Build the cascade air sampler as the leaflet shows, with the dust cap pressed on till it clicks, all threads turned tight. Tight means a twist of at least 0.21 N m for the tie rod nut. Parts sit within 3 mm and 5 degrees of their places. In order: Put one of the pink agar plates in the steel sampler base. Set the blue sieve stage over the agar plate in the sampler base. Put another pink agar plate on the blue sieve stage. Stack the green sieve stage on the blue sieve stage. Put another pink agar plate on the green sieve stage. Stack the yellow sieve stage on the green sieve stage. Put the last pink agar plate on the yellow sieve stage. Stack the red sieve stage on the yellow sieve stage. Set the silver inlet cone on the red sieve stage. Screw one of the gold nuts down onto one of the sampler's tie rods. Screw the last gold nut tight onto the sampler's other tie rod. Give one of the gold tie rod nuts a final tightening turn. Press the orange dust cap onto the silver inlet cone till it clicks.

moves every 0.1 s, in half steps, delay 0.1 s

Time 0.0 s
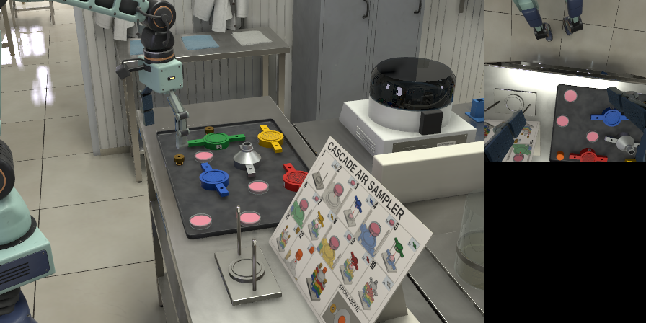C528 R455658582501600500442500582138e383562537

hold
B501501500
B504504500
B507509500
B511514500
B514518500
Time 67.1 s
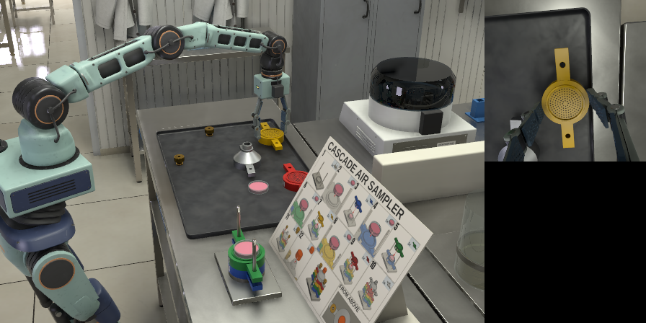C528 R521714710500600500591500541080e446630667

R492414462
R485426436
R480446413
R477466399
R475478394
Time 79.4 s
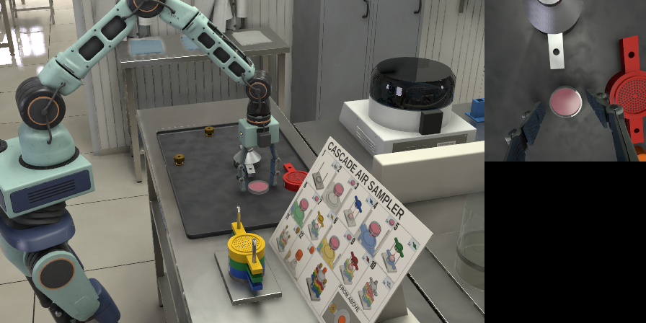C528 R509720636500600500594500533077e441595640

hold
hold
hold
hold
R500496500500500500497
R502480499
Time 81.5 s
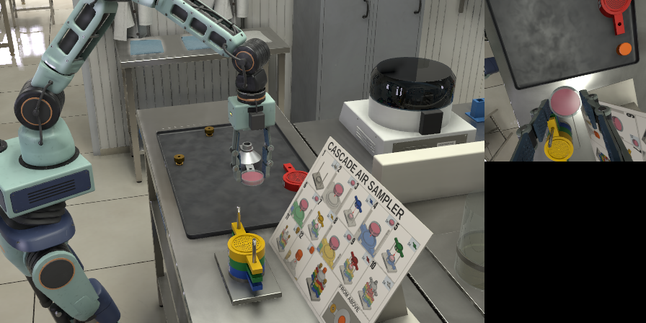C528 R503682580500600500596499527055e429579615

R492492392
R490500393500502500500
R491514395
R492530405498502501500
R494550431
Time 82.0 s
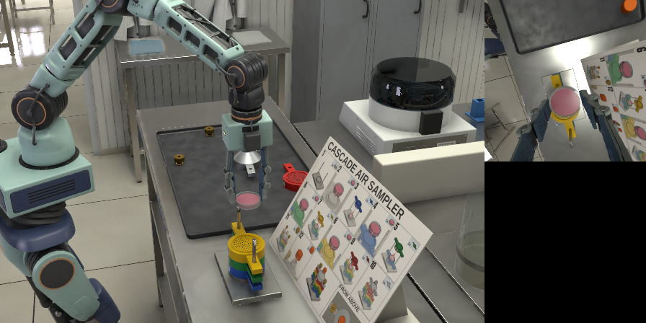C528 R500681550500600501597500524055e434584601

R496562462
R499552485499500498500
R500534496
R500516500
hold
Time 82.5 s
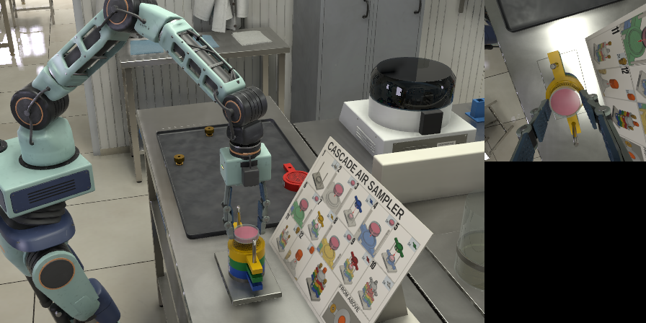C528 R499694539500600501597500524055e439591594

hold
hold
R500500500
R500504500
R500506500
R500508500
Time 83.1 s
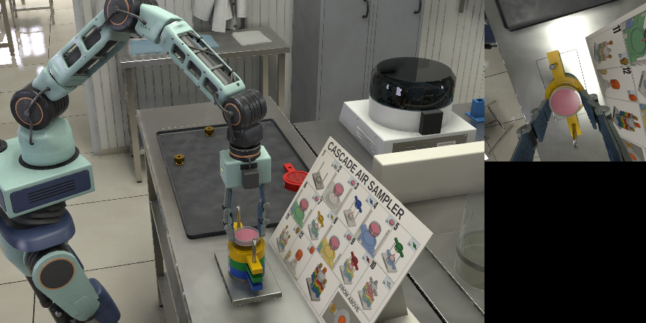C528 R499695539500600500597500524055e439591595

R500508500
R500508500
R500508500
R500510500
R499508503
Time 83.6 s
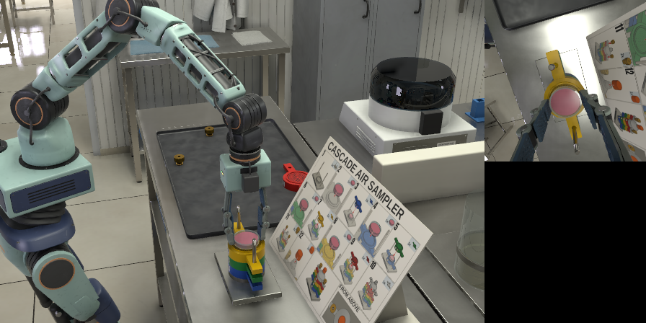C528 R499697539500600500597500524055e440591594

R499504503
R500500500
hold
hold
R500500500500500500514
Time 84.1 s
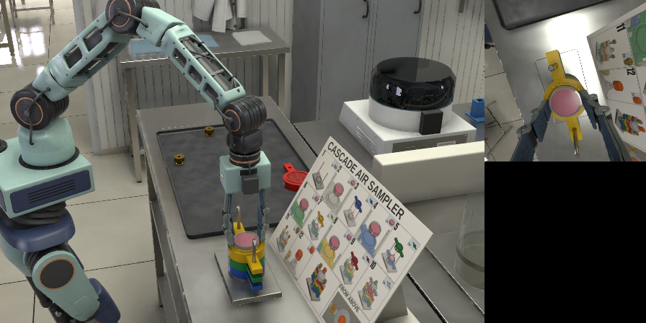C528 R499698540500600500597500524055e440592594

hold
hold
hold
R500498500
R500482500
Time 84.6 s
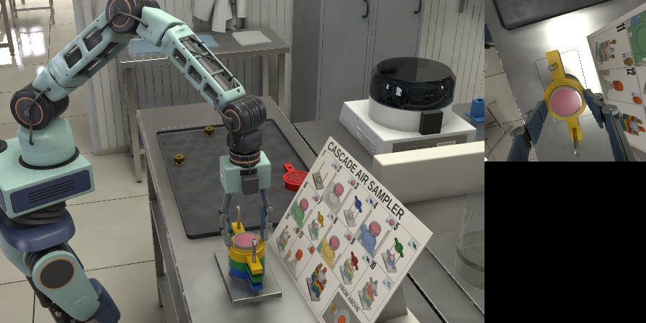C528 R499698540500600500597500524070e440592594

R502462504
R501440515
R502428530500500500504
R504438561500502500500
R506458587500504500510
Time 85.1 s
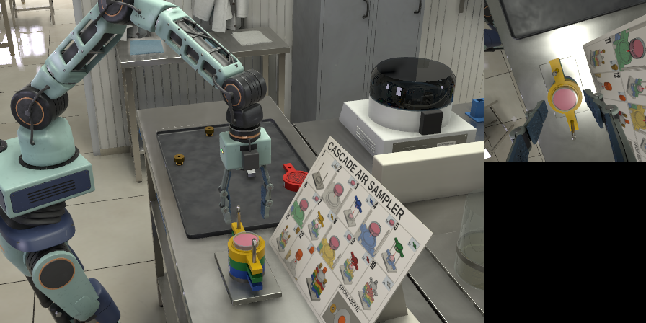C528 R499684544501600500597499523072e436587597

R510480603499504503500
R510496603499504503506
R515506604501504502500
R517510604502504499505
R524516603500504500500
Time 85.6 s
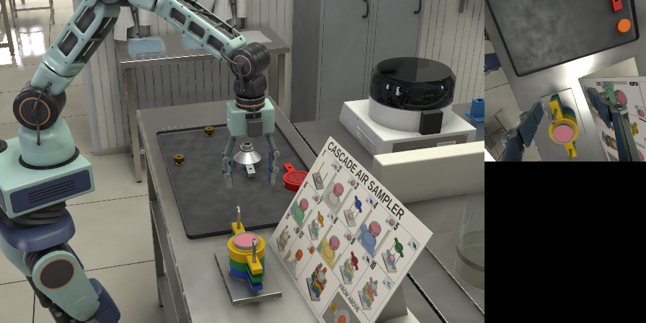C528 R503681573500600500598500519087e431580611

R526520599500504500506
R531528599501504502500
R535530594501504502506
R540532592502504499500
R542536591502504499503
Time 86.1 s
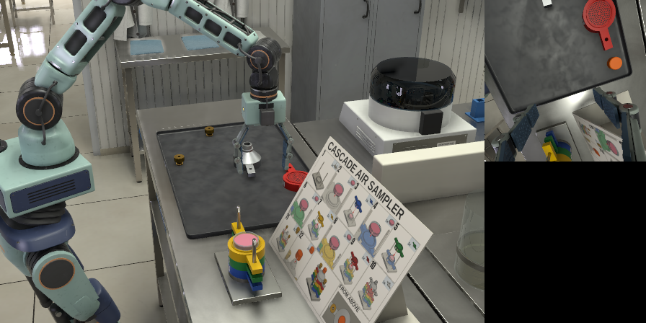C528 R512688600499600499599501516101e434583623

R546536589502504499500
R548536585500504500500
R551536586499504498500
R554538587501504497500
R553538581502506499500
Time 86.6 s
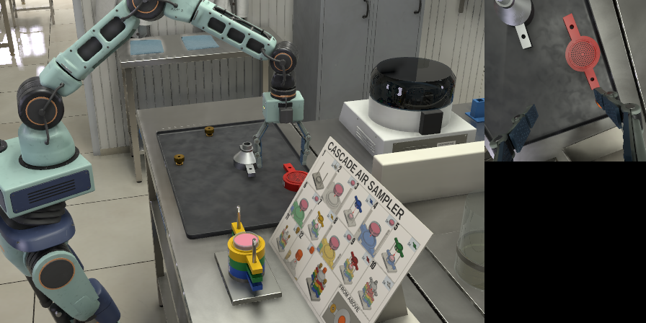C528 R525698624500600499599501511103e443594633

R551542577
R544554563501504497500
R531562547
R517554525
R507540510
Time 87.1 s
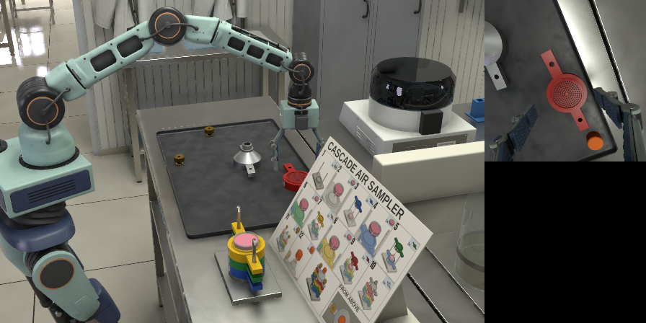C528 R536712641500600500600500508103e452612640

R503518501
hold
R500500500500500500500
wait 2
R500506500500502500500
R500512500
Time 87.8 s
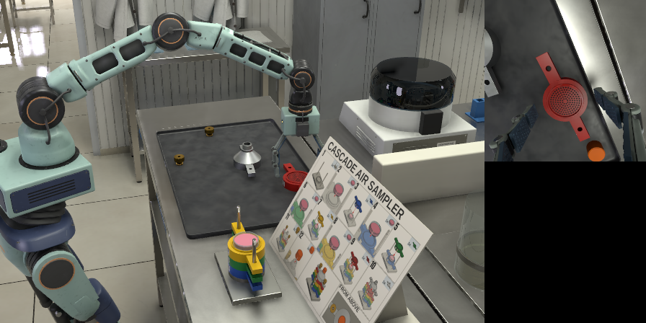C528 R537716642500600500600500508104e454616641

R500514500
R500512500
R499506498500502500500
R500502500
hold
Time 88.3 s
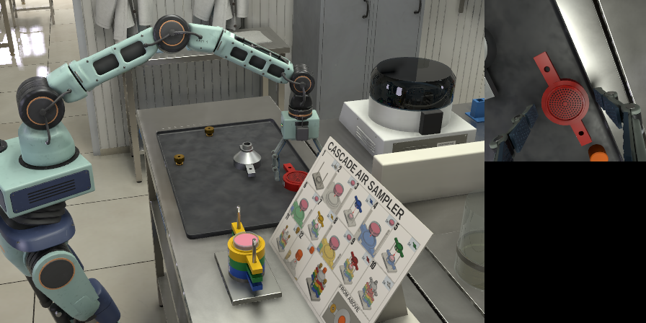C528 R537719642500600500600500506104e454617641

hold
R500500500500500500464
hold
hold
hold
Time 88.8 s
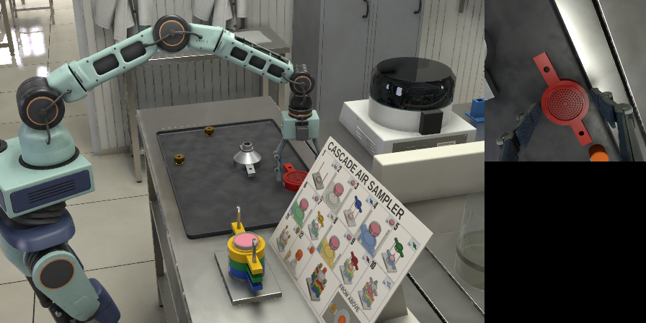C528 R537719642500600500600500506086e454617641

hold
hold
R500496500
R500482500
R498460496
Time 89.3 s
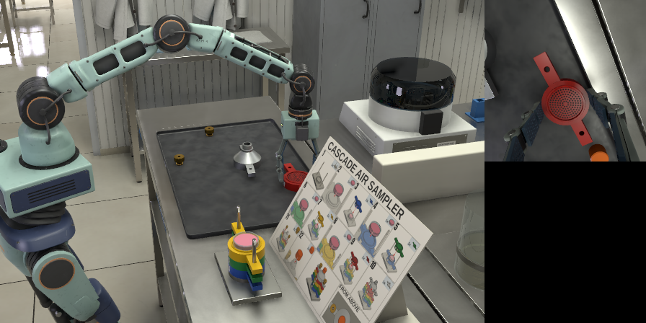C528 R537718642500600500600500506080e454617641

R490434489
R479418477
R460424458
R445438441
R435448430
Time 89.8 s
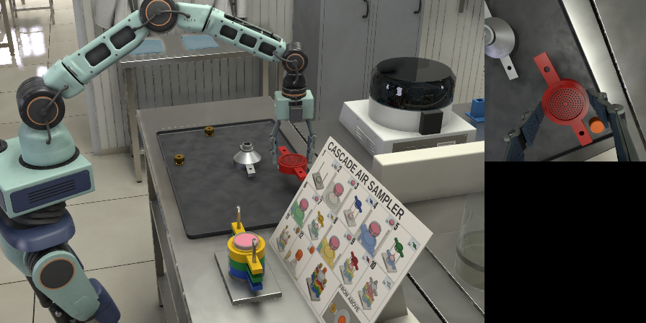C528 R530700635501600500600499506080e448604639

R432456425
R433460422
R436460423
R438458419
R442460417
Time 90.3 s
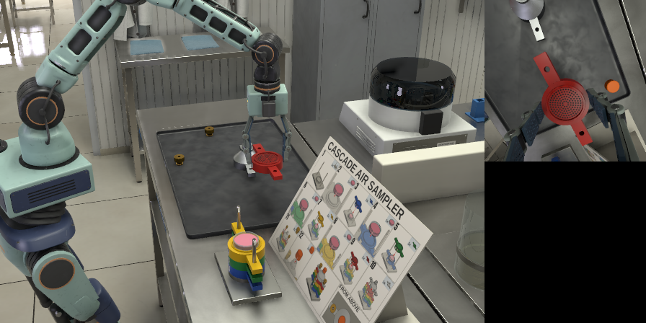C528 R512689614501600500600499506080e434585631

R448464412
R452466408
R460472404500502500500
R464478399
R472484397
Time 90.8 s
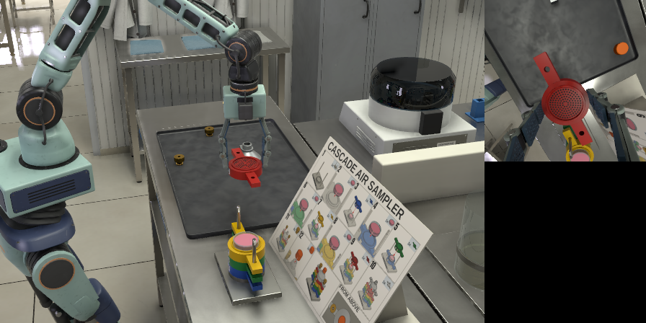C528 R499680589501600500600499505080e424575621

R479490394
R489494395
R493498391498502501500
R497500394
R497500394
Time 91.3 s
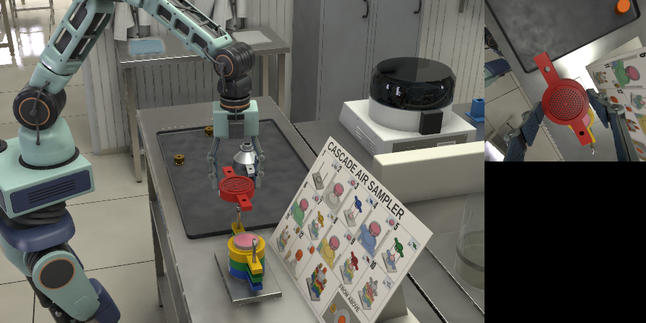C528 R494678560500600500600500504080e427577610

R499502406
R498506422
R500510448
R499512471
R499508489
